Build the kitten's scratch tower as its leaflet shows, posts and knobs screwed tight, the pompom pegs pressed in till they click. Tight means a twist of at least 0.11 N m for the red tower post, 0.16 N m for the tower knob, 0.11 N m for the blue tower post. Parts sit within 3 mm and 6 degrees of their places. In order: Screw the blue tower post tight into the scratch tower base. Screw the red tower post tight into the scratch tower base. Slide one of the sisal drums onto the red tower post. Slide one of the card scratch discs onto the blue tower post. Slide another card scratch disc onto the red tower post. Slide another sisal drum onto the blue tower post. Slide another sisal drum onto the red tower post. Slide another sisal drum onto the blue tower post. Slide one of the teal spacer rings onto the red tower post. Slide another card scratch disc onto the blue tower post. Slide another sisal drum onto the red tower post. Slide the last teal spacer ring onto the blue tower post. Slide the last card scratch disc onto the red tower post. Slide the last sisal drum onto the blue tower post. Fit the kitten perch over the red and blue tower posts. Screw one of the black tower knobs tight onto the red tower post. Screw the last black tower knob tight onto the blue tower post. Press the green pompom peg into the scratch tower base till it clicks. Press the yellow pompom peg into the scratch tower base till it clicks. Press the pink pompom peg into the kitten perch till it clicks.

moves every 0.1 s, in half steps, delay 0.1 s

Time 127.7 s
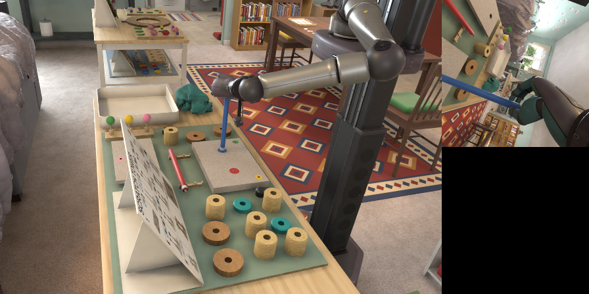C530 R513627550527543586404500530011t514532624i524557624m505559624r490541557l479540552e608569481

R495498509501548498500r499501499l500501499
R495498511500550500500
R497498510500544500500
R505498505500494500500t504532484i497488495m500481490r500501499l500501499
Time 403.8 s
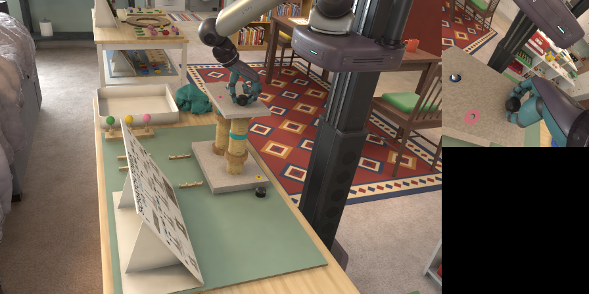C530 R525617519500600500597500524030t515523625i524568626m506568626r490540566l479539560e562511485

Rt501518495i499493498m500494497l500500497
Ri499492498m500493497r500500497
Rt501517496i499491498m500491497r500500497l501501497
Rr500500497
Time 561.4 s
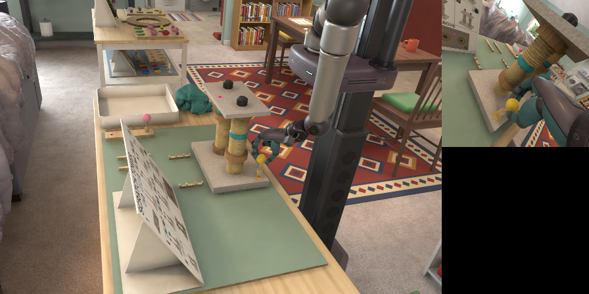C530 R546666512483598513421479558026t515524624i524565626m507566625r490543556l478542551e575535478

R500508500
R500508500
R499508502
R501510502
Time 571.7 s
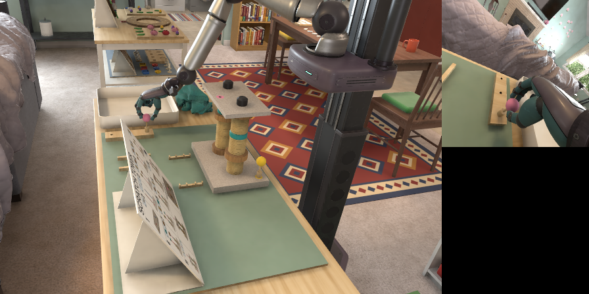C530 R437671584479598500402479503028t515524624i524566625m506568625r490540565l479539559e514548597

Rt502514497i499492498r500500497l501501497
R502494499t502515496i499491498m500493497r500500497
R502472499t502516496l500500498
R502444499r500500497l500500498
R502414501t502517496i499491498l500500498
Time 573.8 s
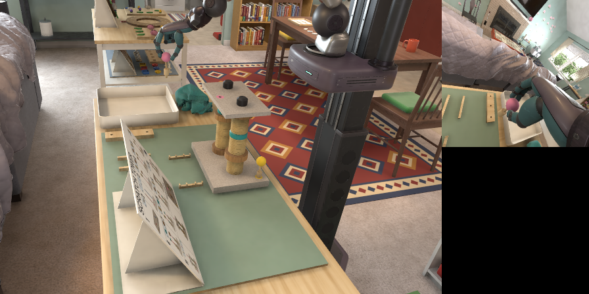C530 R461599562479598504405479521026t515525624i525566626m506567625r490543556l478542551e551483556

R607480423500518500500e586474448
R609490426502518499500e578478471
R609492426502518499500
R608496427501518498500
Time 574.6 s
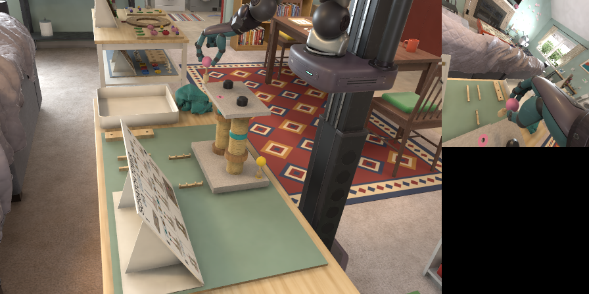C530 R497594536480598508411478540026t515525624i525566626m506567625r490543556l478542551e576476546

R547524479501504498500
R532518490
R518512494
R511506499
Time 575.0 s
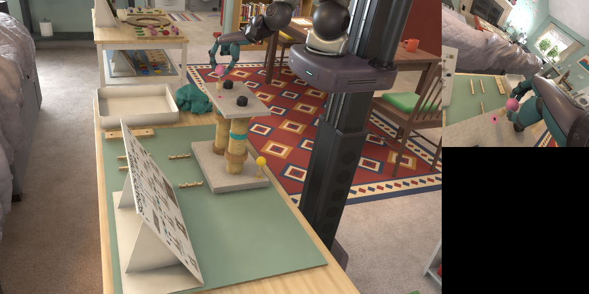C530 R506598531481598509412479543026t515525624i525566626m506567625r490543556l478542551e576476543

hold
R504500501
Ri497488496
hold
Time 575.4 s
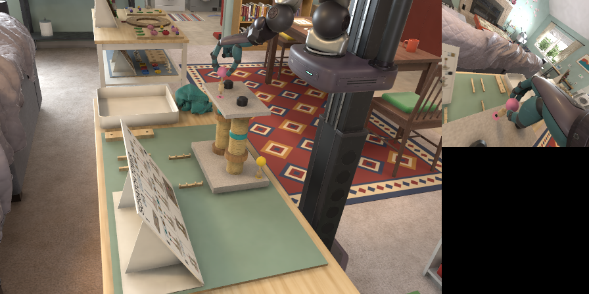C530 R508599531481598509412479543026t515525624i525566626m506567625r490543556l478542551e576476542

hold
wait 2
R500500506500502500500
hold
hold
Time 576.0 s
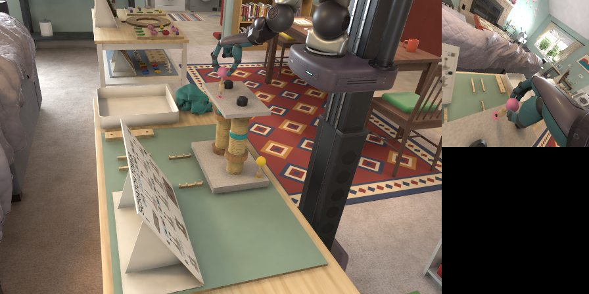C530 R508599531481598510412479543026t515525624i523566625m506567625r490543556l478542551e576476542

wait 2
R499502502
R498504501
R498508501
R498510501
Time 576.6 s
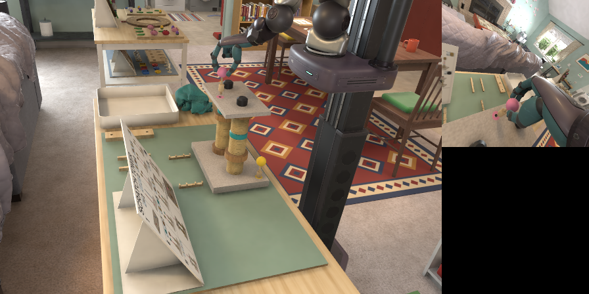C530 R508599531481598510413479544026t515525624i523566625m506567625r490543556l478542551e575477542

R499510502
R499508502
R501506502
R501504502
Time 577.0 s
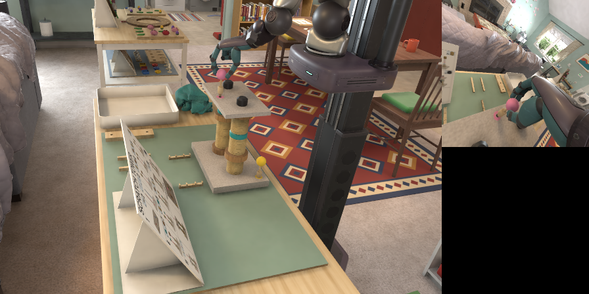C530 R507601531481598510413479544026t515525624i523566625m506567625r490543556l478542551e573478540

R501504502
R501506502
R501498502
R501498502
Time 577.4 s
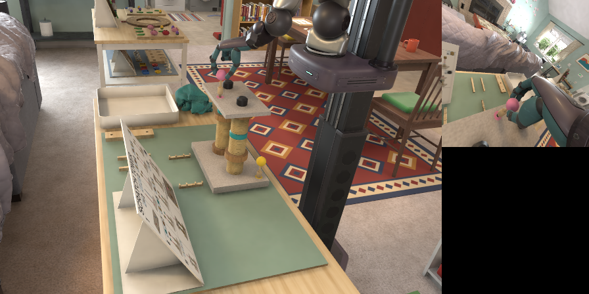C530 R507602531481598510413479544026t515525624i523566625m506567625r490543556l478542551e573478539

hold
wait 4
R501496502
hold
R503498503
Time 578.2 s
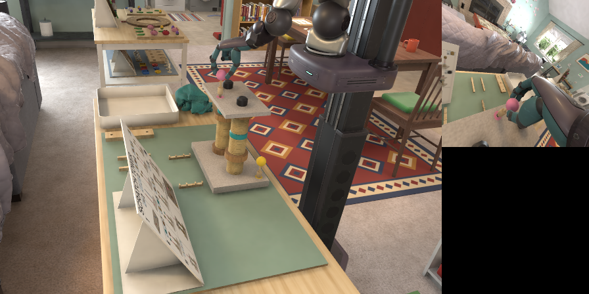C530 R507602531481598510413479544026t515525624i523566625m506567625r490543556l478542551e573478539

R503502503
R501504502
R501504502
R501504502
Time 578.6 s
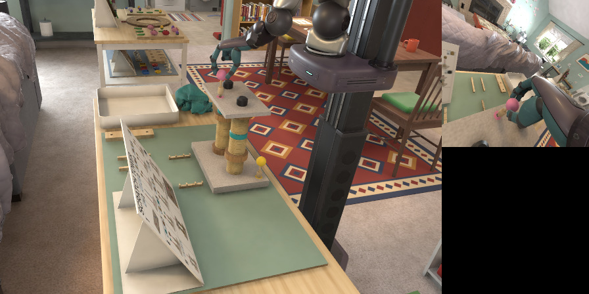C530 R507602531481598510413479544026t515525624i523566625m506567625r490543556l478542551e573478539

R501506502
R501506502
R501506502
R501498502
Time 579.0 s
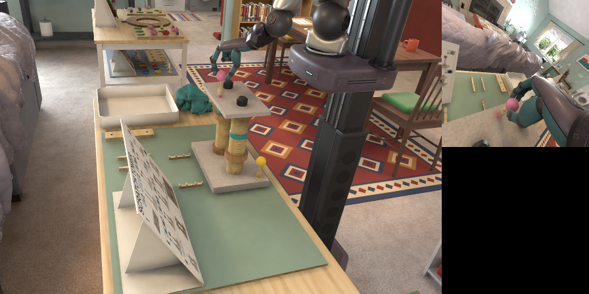C530 R507602531481598510413479544026t515525624i523566625m506567625r490543556l478542551e572478539

hold
hold
hold
hold
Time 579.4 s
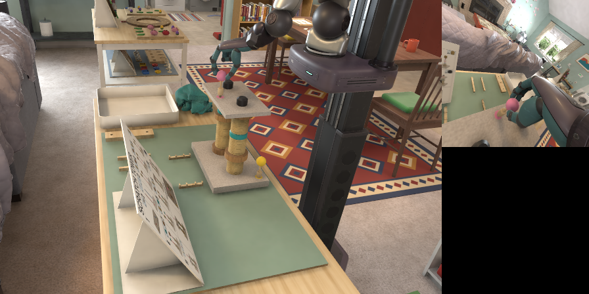C530 R507602531481598510413479544026t515526624i523566625m506567625r490543556l478542551e572478539

hold
Rt502527491i498485495m499488496
Rt503530490i498483495m499487496
Rt503530489m499487495
Rm500487495
Rt503530489i498483494
R501502502
R501504504
R503506505
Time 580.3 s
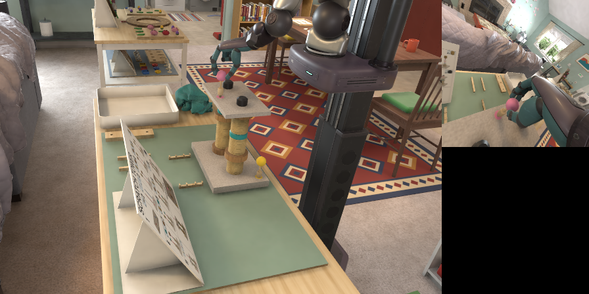C530 R507602531481598510413479544025t515526624i525565625m506567625r490543556l478542551e572478539

R503506505
R503508505
hold
R501508504
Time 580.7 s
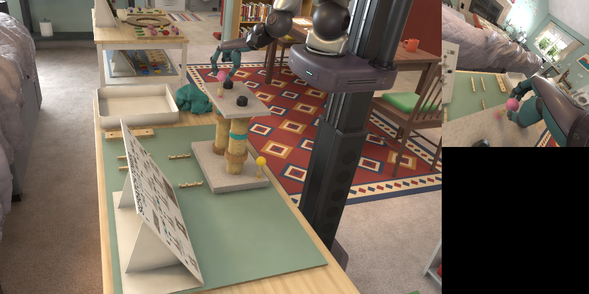C530 R507603531481598510413479544025t514526624i525565625m506567625r490543556l478542551e572478538

R501508502
hold
R501510502
R501510504
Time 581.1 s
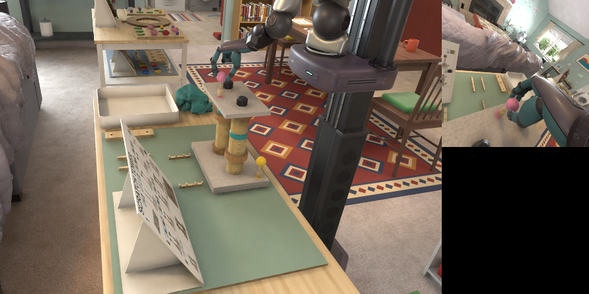C530 R507603531481598510413479544025t514526624i525565625m506567625r490543556l478542551e571478538

R501512504
R503512505
R503514503
R501514502
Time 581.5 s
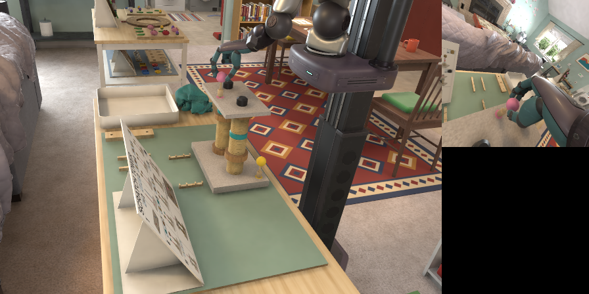C530 R507604531481598510413478544025t514526624i525566625m506568625r490543556l478542551e571479537

R501516502t505529490m500485494
hold
R501510504
hold
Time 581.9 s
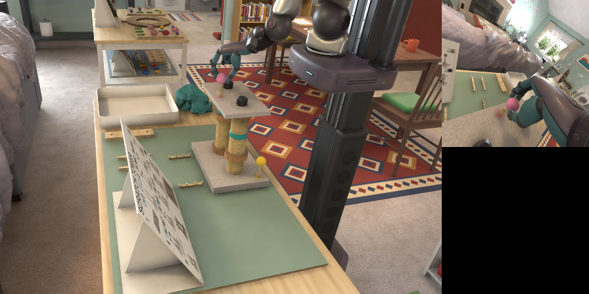C530 R507605531481598510413478544025t515526624i525566625m507568625r490543556l478542551e570479536

hold
R499500502500500500500i496482494
hold
hold
Rt505530489
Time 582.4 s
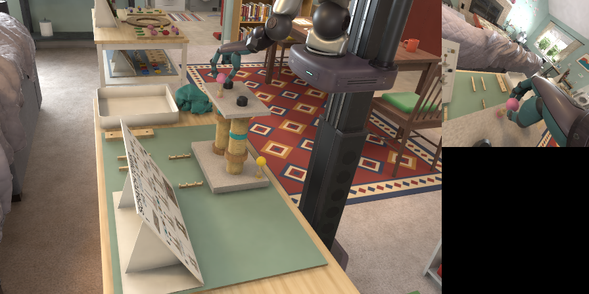C530 R507605531481598510413478544025t515526624i525565625m507567625r490543556l478542551e570479537

R501500502
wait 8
R501506504t503519495i498489497m499491497
R501512504t501503500i500498500m500498500
Rt500498500i500502500m500502500
R503508505t500496500i500504500m501504500
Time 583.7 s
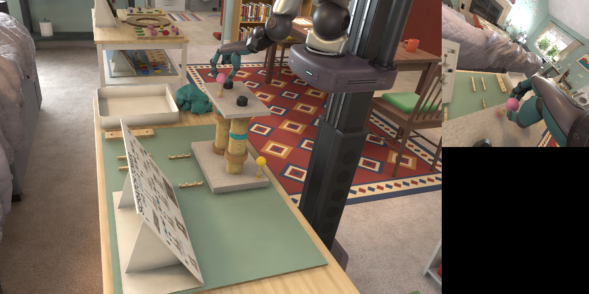C530 R507605531480598510413478544026t515525624i525566626m506568625r490543556l478542551e570479536

R501484502t500493500i500508500m500508500r500499501l500499501
R502454501t500491500i499511500m500511500
R505426483t500494500i499508500m499506500r500498506l501498505
R508414463r500499504l501499504
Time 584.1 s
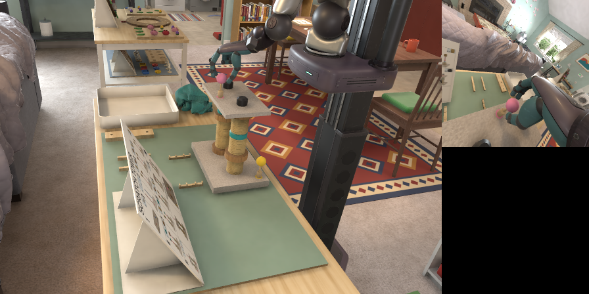C530 R507603531481598510413478544042t515518624i525574626m507576625r490542556l478541552e572478538

R511420435t500493500i499507500m500506500r500498507l500500504
R513432421m500506500l500499504
R514450425r500499505l501499504
R510464440r500500502
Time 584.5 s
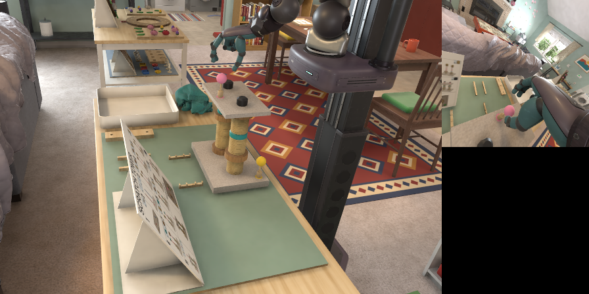C530 R509590522480598510413478544056t515511624i524583626m506583625r490540564l478540557e581475546

R506480469
hold
R502498501
hold
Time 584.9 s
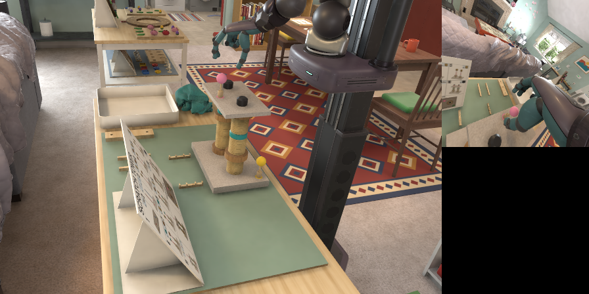C530 R510585514481598510413478544060t515509624i524584626m506584625r490540566l479539559e582475546

hold
hold
hold
hold
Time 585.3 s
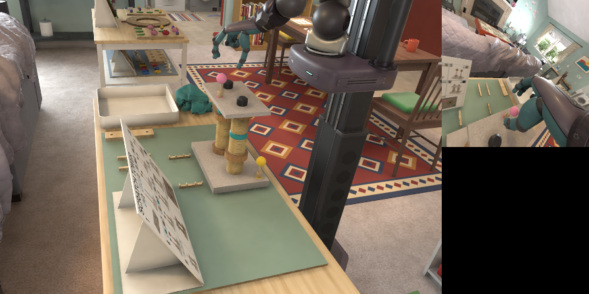C530 R510585514481598510413478544060t515509624i524584626m506584625r490540566l479539559e582475546

hold
hold
hold
hold
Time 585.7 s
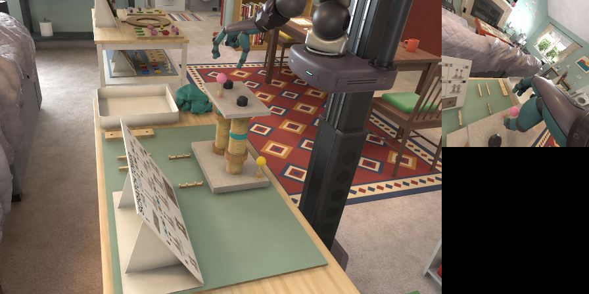C530 R510585514481598510413478544060t515509624i524584626m506584625r490540566l479539559e582475546

done
